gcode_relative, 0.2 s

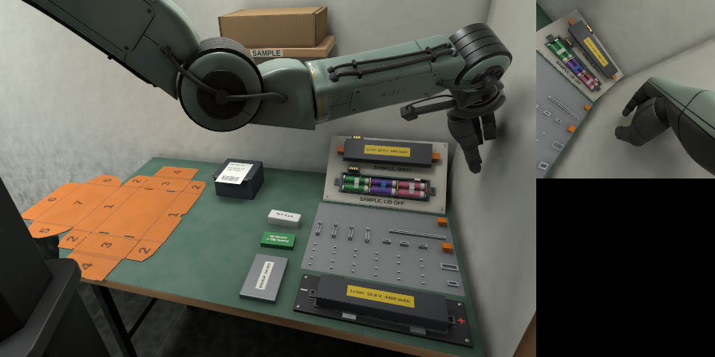R 215 -741 244, -10 -35 -93, 92 -40 5, 14, tips 19 33 149, 21 79 150, 8 52 90, -13 48 80. Base. Camera -344 -315 578, 86 -4 -51, -9 -99 -6

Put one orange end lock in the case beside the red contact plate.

G91 G1 X-0.1 Y-0.3 Z-12.4 A0.0 B0.0 C0.0 S13.5
